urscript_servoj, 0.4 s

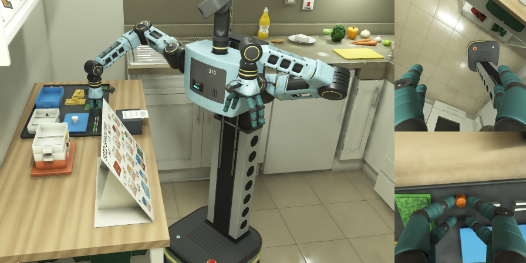R joints 57 107 -82 106 -87 65 129, 305 -539 23, 0 0 -100, 64 77 0, 14, tips 19 -14 131, 19 17 131, -19 16 131, -19 -14 131. L joints 33 110 8 132 -47 107 -51, 260 309 325, 0 0 -100, -8 -100 0, 112, tips 19 66 131, 19 -66 131, -19 -66 131, -19 66 131. Torso joints 702. Base. Camera 1228 1042 927, -62 -61 -49, -71 70 4
servoj([0.9945, 1.8609, -1.4278, 1.8470, -1.5252, 1.1336, 2.2536]) # right
rq_move(222) # right
set_thumb([0.019, -0.014, 0.131]) # right
set_index([0.019, 0.017, 0.131]) # right
set_middle([-0.019, 0.016, 0.131]) # right
set_ring([-0.019, -0.014, 0.131]) # right
servoj([0.5832, 1.9225, 0.1361, 2.3034, -0.8225, 1.8699, -0.8859]) # left
rq_move(0) # left
set_thumb([0.019, 0.066, 0.131]) # left
set_index([0.019, -0.066, 0.131]) # left
set_middle([-0.019, -0.066, 0.131]) # left
set_ring([-0.019, 0.066, 0.131]) # left
set_torso([0.702])
set_base([0.000, 0.000, 0.0000])

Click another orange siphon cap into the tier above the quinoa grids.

set_thumb([0.019, -0.013, 0.131]) # right
set_index([0.019, 0.018, 0.131]) # right
set_middle([-0.019, 0.009, 0.132]) # right
set_ring([-0.019, -0.006, 0.131]) # right
set_base([0.000, 0.000, 0.0002])
